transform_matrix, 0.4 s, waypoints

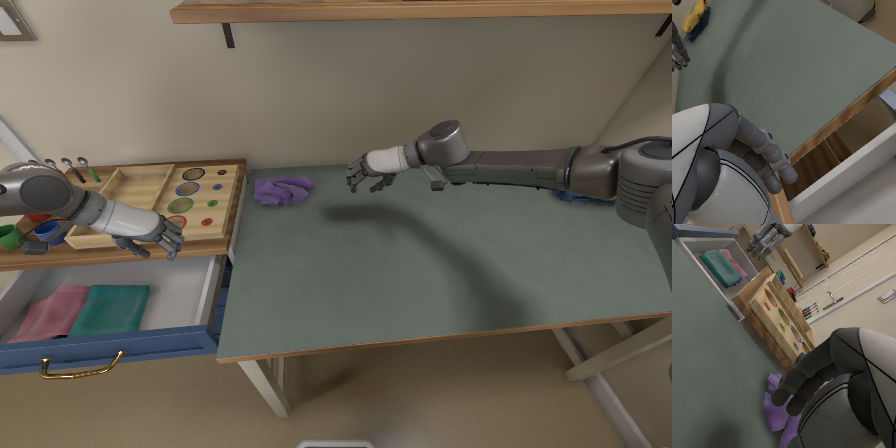R 726 -74 922, 33 29 -90, -10 96 28, 39, tips 14 23 134, 25 78 136, 7 79 135, -11 79 131. L 520 397 902, 17 14 -98, -16 98 11, 35, tips 14 -25 134, 25 -77 135, 7 -77 135, -12 -77 131. Base. Head 0 46. Camera 136 2 1395, 69 0 -72, 0 -100 0
right matrix: -0.938 -0.098 0.332 0.726 0.005 0.956 0.294 -0.074 -0.346 0.278 -0.896 0.922; gripper: 0.039; thumb: 0.014 0.023 0.134; index: 0.025 0.078 0.136; middle: 0.007 0.079 0.135; ring: -0.011 0.079 0.131
left matrix: -0.972 -0.165 0.170 0.520 -0.142 0.980 0.136 0.397 -0.189 0.108 -0.976 0.902; gripper: 0.035; thumb: 0.014 -0.025 0.134; index: 0.025 -0.077 0.135; middle: 0.007 -0.077 0.135; ring: -0.012 -0.077 0.131
base: 0.000 0.000 0.000
head: 0.001 0.801

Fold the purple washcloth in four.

right matrix: -0.938 -0.098 0.332 0.726 0.004 0.956 0.294 -0.074 -0.346 0.278 -0.896 0.922; middle: 0.007 0.078 0.135
left matrix: -0.944 -0.226 0.242 0.564 -0.227 0.974 0.023 0.345 -0.241 -0.034 -0.970 0.937; gripper: 0.036; thumb: 0.014 -0.024 0.134
